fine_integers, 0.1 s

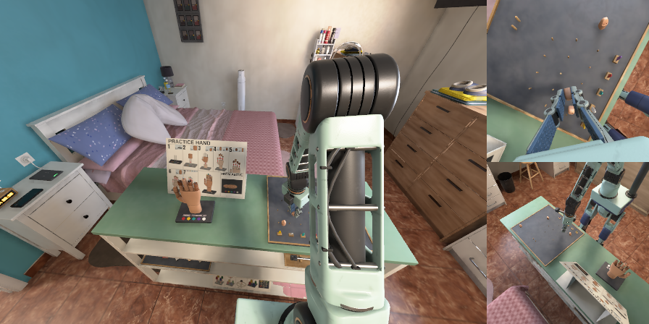R 447 -53 893, 10 -17 -98, -77 -64 3, 16. Base. Camera 4 142 1542, 76 6 -65, 8 -100 0
44734,-5317,89296,27332,-12793,2479,1645,0,0,0

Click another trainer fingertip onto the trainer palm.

45084,-5487,89127,28315,-13121,-430,0,4,-7,-1
